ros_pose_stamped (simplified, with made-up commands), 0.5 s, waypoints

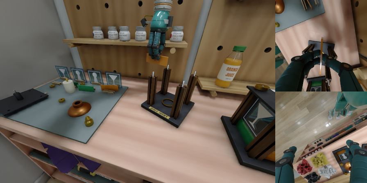R 270 -326 386, 0 0 -100, 0 100 0, 126, tips 0 -75 146, 12 74 147, -12 74 147. L 539 318 221, -5 0 -100, 99 12 -5, 0, tips 0 9 145, 12 -8 146, -12 -7 147. Base. Head 45 32. Camera 172 63 318, 60 60 -53, 71 -71 0
right_pose: {position: {x: 0.2696, y: -0.3264, z: 0.3860}, orientation: {x: -0.001, y: 1.000, z: 0.000, w: 0.000}}
right_gripper: {position: 0.1261}
right_thumb: {thumb_x: 0.0000, thumb_y: -0.0749, thumb_z: 0.1456}
right_index: {index_x: 0.0115, index_y: 0.0736, index_z: 0.1467}
right_middle: {middle_x: -0.0115, middle_y: 0.0736, middle_z: 0.1467}
left_pose: {position: {x: 0.5394, y: 0.3180, z: 0.2213}, orientation: {x: -0.663, y: -0.748, z: 0.017, w: 0.018}}
left_gripper: {position: 0.0000}
left_thumb: {thumb_x: 0.0000, thumb_y: 0.0085, thumb_z: 0.1446}
left_index: {index_x: 0.0115, index_y: -0.0076, index_z: 0.1461}
left_middle: {middle_x: -0.0115, middle_y: -0.0073, middle_z: 0.1465}
base: {forward: 0.0000, left: 0.0000, turn_left: 0.000}
head: {pan: 0.785, tilt: 0.559}

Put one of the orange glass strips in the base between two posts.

right_pose: {position: {x: 0.2695, y: -0.3265, z: 0.3861}, orientation: {x: -0.001, y: 1.000, z: 0.001, w: 0.000}}
left_pose: {position: {x: 0.5930, y: 0.2342, z: 0.2318}, orientation: {x: -0.691, y: -0.722, z: 0.024, w: 0.022}}
left_thumb: {thumb_x: 0.0000, thumb_y: -0.0057, thumb_z: 0.1378}
left_index: {index_x: 0.0115, index_y: 0.0026, index_z: 0.1412}
left_middle: {middle_x: -0.0115, middle_y: 0.0043, middle_z: 0.1407}
base: {forward: -0.0001, left: 0.0001, turn_left: 0.000}
head: {pan: 0.783, tilt: 0.559}
